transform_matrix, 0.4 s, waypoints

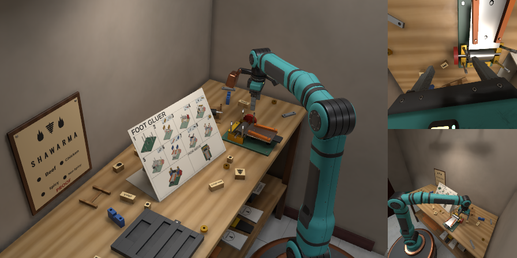R 508 -426 139, 0 0 -100, -17 99 0, 91. Base. Camera -43 1081 1110, 41 -70 -58, -86 -51 2
matrix: -0.985 -0.171 -0.003 0.508 -0.171 0.985 -0.001 -0.426 0.003 0.000 -1.000 0.139; gripper: 0.091
base: 0.000 0.000 0.000

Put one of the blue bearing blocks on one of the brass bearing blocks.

matrix: -0.955 -0.296 -0.003 0.633 -0.296 0.955 -0.003 -0.518 0.003 -0.003 -1.000 0.123
